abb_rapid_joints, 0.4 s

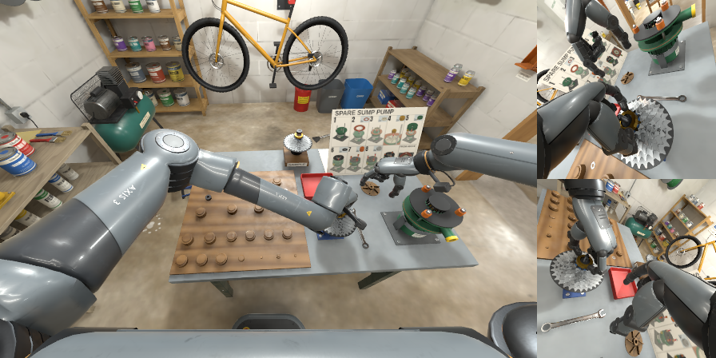R joints 58 100 -77 112 123 -36 -46, 503 -357 208, 0 -1 -100, 61 80 -1, 50, tips 16 1 124, 28 91 125, 6 44 75, -13 40 66. L joints 83 12 -101 94 37 -49 80, 448 -235 146, 0 0 -100, -70 71 0, 19, tips 17 -21 108, 26 -69 109, 6 -44 64, -13 -42 57. Torso joints 796. Base. Head 0 50. Camera 125 0 706, 64 0 -77, 0 -100 0
T_ROB_R: MoveAbsJ [58.1,100.1,-77.1,112.2,123.2,-36.1,-46.2], vmax, fine, tool0;
T_ROB_R: g_MoveTo 49.9;
T_ROB_R: Set_thumb [16.4,1.2,123.9];
T_ROB_R: Set_index [27.6,91.2,125.1];
T_ROB_R: Set_middle [5.6,44.0,74.7];
T_ROB_R: Set_ring [-13.1,40.3,66.4];
T_ROB_L: MoveAbsJ [82.7,12.4,-100.8,93.7,37.3,-48.7,79.6], vmax, fine, tool0;
T_ROB_L: g_MoveTo 19.3;
T_ROB_L: Set_thumb [17.1,-20.7,108.2];
T_ROB_L: Set_index [26.0,-68.9,109.3];
T_ROB_L: Set_middle [5.6,-44.0,64.1];
T_ROB_L: Set_ring [-13.5,-42.2,56.7];
Set_torso [796.0];
Set_base [0.0,0.0,0.0];
Set_head [-0.1,50.4];

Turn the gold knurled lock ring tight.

T_ROB_R: MoveAbsJ [58.0,99.9,-77.1,111.7,123.7,-36.2,-46.8], vmax, fine, tool0;
T_ROB_R: g_MoveTo 49.7;
T_ROB_R: Set_thumb [16.6,1.9,123.9];
T_ROB_R: Set_index [27.5,91.4,125.1];
T_ROB_R: Set_middle [5.6,44.0,74.8];
T_ROB_R: Set_ring [-13.2,40.3,66.5];
T_ROB_L: MoveAbsJ [89.6,13.0,-105.7,90.7,52.0,-28.9,54.6], vmax, fine, tool0;
T_ROB_L: g_MoveTo 4.4;
T_ROB_L: Set_thumb [18.3,-30.0,105.6];
T_ROB_L: Set_index [25.0,-57.7,104.5];
T_ROB_L: Set_middle [5.6,-44.0,64.7];
T_ROB_L: Set_ring [-13.3,-41.8,56.9];
Set_head [-0.2,50.4];
